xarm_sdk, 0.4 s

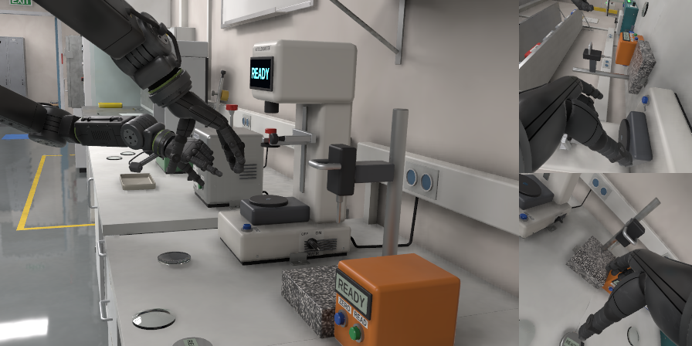R 508 -256 261, 0 0 -100, 100 0 0, 81, tips 13 -10 103, 18 89 104, 3 90 105, -11 90 102, -24 88 86. L 600 89 169, 71 -14 -69, -19 90 -39, 61, tips 13 10 103, 13 -89 104, 5 -37 63, -8 -34 55, -18 -33 50. Camera 325 -1039 408, 32 93 -19, 95 -32 3
right.set_servo_cartesian([507.5, -255.8, 260.8, -179.9, -0.1, 90.1])
right.set_gripper_position(850)
right.move_thumb(12.5, -10.3, 103.3)
right.move_index(17.8, 89.0, 104.3)
right.move_middle(3.3, 89.6, 105.3)
right.move_ring(-10.6, 89.9, 102.2)
right.move_little(-23.7, 87.8, 85.8)
left.set_servo_cartesian([600.0, 89.4, 169.2, -150.6, 38.1, -149.1])
left.set_gripper_position(639)
left.move_thumb(12.7, 10.4, 103.2)
left.move_index(12.6, -89.0, 103.7)
left.move_middle(5.2, -36.6, 62.5)
left.move_ring(-8.3, -33.6, 55.4)
left.move_little(-18.1, -33.0, 50.4)

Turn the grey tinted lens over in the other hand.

right.set_servo_cartesian([507.5, -255.6, 261.0, -179.9, 0.0, 90.1])
left.set_servo_cartesian([544.1, 118.7, 171.8, -132.2, 30.1, -143.7])
left.set_gripper_position(636)
left.move_thumb(12.7, 10.5, 103.2)
left.move_index(12.5, -89.3, 104.2)
left.move_ring(-8.4, -33.5, 55.2)
left.move_little(-18.0, -33.0, 50.5)
